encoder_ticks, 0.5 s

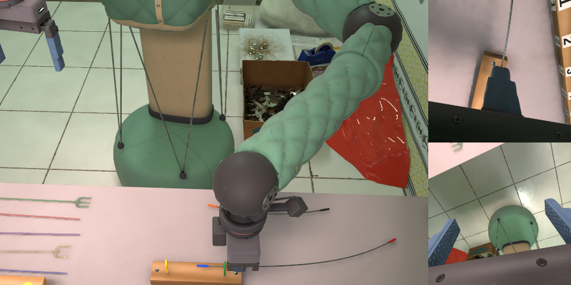R joints 102 31 -85 103 103 -98 74, 726 -19 267, 0 0 -100, 0 -100 0, 110. L joints 84 46 -81 73 84 -93 128, 945 421 65, 0 0 -100, 98 21 0, 0. Torso joints 546. Camera 1342 461 742, -70 -15 -70, -21 98 0
3214,2395,1078,3223,3215,932,2891,110,3007,2572,1122,2877,3008,992,3507,0,546

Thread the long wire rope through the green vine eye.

3213,2395,1078,3224,3215,933,2891,110,3012,2566,1110,2877,3014,999,3515,0,547
